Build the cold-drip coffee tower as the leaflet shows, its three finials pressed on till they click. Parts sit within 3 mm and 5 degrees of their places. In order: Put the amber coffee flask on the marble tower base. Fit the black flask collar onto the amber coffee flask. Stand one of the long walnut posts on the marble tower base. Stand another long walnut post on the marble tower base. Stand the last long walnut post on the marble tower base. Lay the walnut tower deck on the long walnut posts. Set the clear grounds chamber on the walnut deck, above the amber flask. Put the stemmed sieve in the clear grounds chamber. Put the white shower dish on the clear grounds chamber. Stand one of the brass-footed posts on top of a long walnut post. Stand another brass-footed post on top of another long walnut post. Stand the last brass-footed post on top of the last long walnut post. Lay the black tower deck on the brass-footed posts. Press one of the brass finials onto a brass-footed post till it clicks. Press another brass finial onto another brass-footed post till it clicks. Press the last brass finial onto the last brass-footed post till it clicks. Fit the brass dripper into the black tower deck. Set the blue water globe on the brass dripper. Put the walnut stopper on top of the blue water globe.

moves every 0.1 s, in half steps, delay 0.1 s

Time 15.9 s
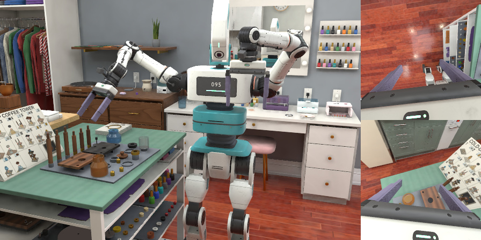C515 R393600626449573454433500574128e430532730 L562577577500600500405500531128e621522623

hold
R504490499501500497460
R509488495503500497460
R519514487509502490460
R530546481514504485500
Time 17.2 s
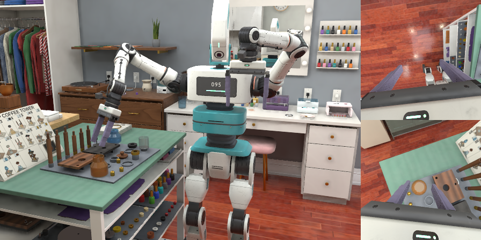C515 R405629619466590472436499577074e429534704 L562577577500600500405500531128e621522623

R502510499
hold
hold
hold
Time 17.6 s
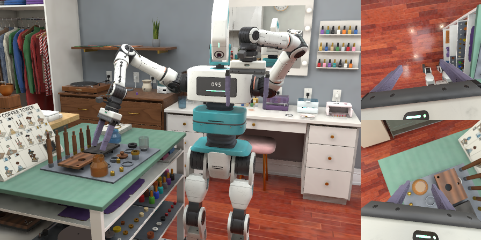C515 R406633619466590472436500577074e428535702 L562577577500600500405500531128e621522623

hold
R498512501
R496526501e501504489
R496540501e499508484
R498544501e496514482
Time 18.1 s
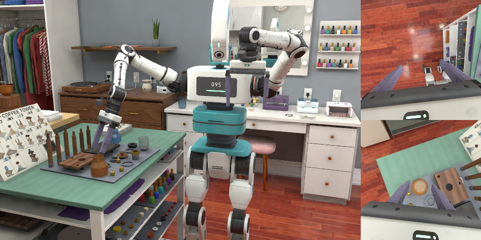C515 R405637619466590472436500577074e428535701 L562577577500600500405500531128e621522623

R500540500e497514484
R500532500e497512486
R499524498e499508490
R499516498e498506494
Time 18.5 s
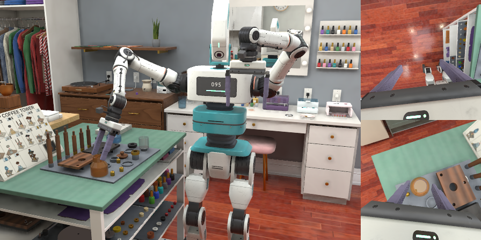C515 R405646619466590472436500577074e428539697 L562577577500600500405500531128e621522623

R500508500e499502498
hold
hold
R500500500500500500473
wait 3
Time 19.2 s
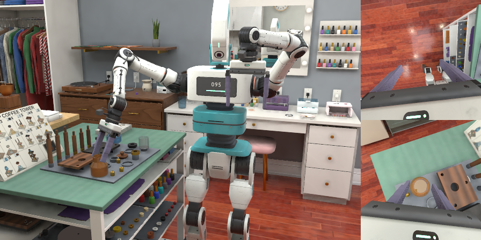C515 R405647619466590472436500577074e427539696 L562577577500600500405500531128e621522623

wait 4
R500500500500500500495
hold
hold
R500482500
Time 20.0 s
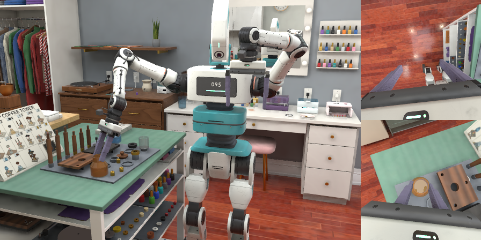C515 R405647619466590472436500577051e427539696 L562577577500600500405500531128e621522623

R499460503
R498440513499504498500
R498428530500512500500
R494432555500522500500
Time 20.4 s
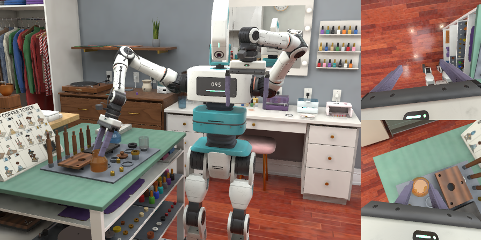C515 R405639620466590473437500578051e428537701 L562577577500600500405500531128e621522623

R490442580500530500500
R488456593500534500500e512476570
R488464595501536502500
R488470595503536501500
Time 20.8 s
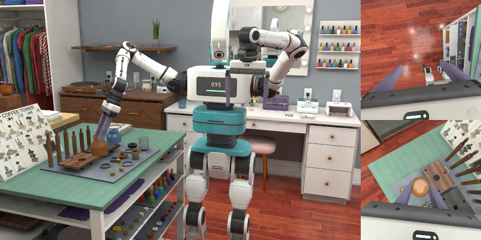C515 R403627633462590478451501587051e429531717 L562577577500600500405500531128e620522623

R488476595502536499500
R489480597502536499500
R489482597503538501500e528478550
R489484597503538501500e535474545
